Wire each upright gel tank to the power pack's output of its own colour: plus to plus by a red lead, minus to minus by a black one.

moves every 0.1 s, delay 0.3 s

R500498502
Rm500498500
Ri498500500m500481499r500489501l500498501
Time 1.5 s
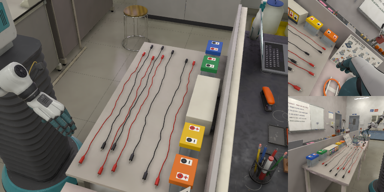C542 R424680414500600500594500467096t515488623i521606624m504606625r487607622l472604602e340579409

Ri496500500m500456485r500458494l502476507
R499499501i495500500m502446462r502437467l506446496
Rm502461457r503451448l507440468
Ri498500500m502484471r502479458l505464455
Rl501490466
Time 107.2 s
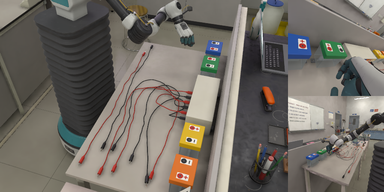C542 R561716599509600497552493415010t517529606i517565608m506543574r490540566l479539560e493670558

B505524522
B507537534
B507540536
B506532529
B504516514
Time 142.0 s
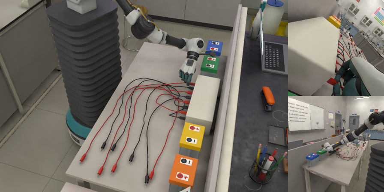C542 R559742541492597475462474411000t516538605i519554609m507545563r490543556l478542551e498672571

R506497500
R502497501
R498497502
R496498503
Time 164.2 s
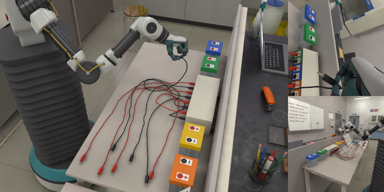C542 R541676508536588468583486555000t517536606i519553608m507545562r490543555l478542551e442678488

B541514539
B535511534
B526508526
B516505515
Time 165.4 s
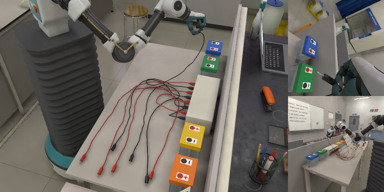C542 R568677563541588475571486569000t517536606i519553608m507545562r490543555l478542551e474678524

hold
hold
R499499501
R502503502499501498500
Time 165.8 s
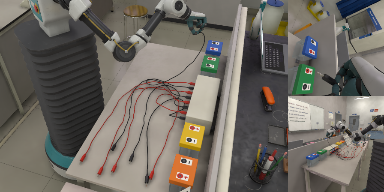C542 R569677564541588475571487569000t517536606i519553608m507545562r490543555l478542551e474678525

R506509503499502496500
R511517504497504493500
R516523504495506489500
R517529503492508487500
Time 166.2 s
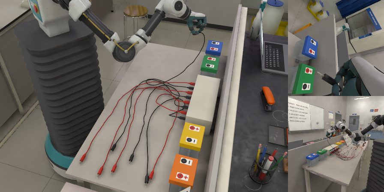C542 R569678564541587474572486569000t517536606i519553608m507545562r490543555l478542551e474678526

R517530502489508485500
R513527501487507485500
R510522501485506486500
R507517500484505487500
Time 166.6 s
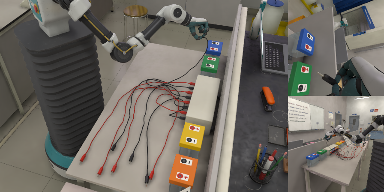C542 R576686565549580466574481564000t517536606i519553608m507545562r490543555l478542551e470684534

R506513500483504487500
R504510499482503487500
R504507499482502488500
R504505498482501489500
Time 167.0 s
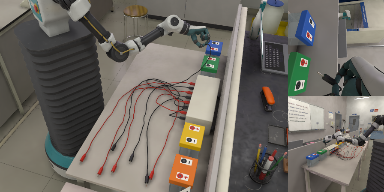C542 R581696564559562448576479561000t517536606i519553608m507545562r490543555l478542551e465689544

R505503498482500489500
R505503496482499489500
R506503494482498489500
R506505492484497490500
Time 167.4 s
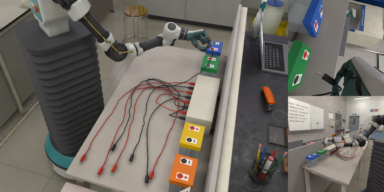C542 R584699563565537434575482563000t517536606i519553608m507545562r490543555l478542551e463690547

R505508493487497491500
R504510494491498494500
R502511496494498496500
R500510498497499498500
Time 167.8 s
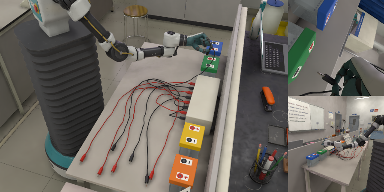C542 R587700561570511429571487569000t517536606i519553608m507545562r490543555l478542551e464689545

R499508499
hold
hold
hold
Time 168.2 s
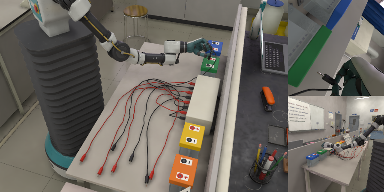C542 R588705559572500431569489572000t517536606i519553608m507545562r490543555l478542551e467688543

hold
R498498500
hold
R497497500
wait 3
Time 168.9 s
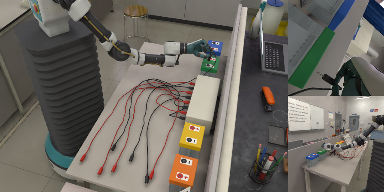C542 R588706559572500431569489572000t517536606i519553608m507545562r490543555l478542551e467688543

R499499500499500499500
R499501499497500498500
R499502499496500498500
R499503499495500497500
R499503499496500498500
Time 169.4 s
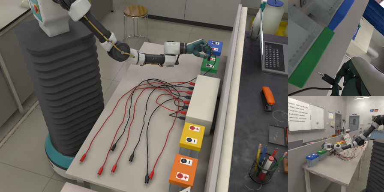C542 R588706559572500431569489572000t517536606i519553608m507545562r490543555l478542551e467688543

R499503499
R499503500
R499503500
R498503500
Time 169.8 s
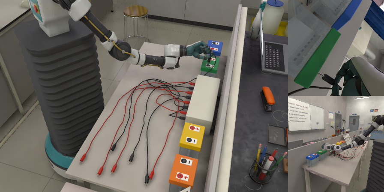C542 R588708559572493431569491572000t517536606i519553608m507545562r490543555l478542551e468687544

R498502500
R498501500
hold
hold
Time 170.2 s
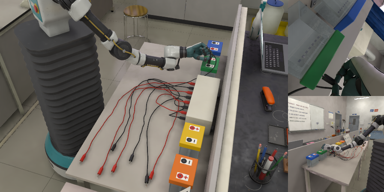C542 R588710558572493431569491572000t517536606i519553608m507545562r490543555l478542551e469686544

R498502501t502509496i502492495m500500501r500500501
R498504501t502513494i502489493
R498508501
R497511500499500500500i501488492
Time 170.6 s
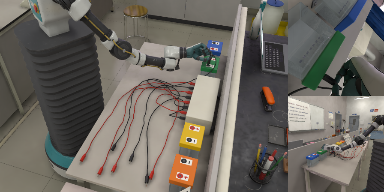C542 R588710558572493431569491572000t517536606i519553608m507545562r490543555l478542551e469686544

R497513500r500500499
R497512501
R497513501t503512494i503487492
R496514500
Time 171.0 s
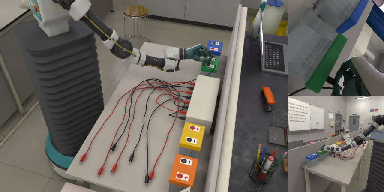C542 R588712559572492431569491572000t516538605i519553608m507545563r490543556l478542551e470685545

R496514500
hold
hold
hold
